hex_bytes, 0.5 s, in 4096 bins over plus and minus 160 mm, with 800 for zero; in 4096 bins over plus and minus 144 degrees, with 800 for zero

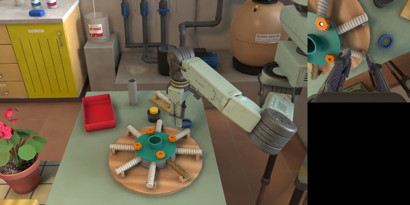R 79 663 870, 0 100 0, 51 0 86, 38. Base. Camera 775, -1 56 83, 100 2 0

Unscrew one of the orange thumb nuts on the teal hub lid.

7584537AC7FF8017EAAF0800800800
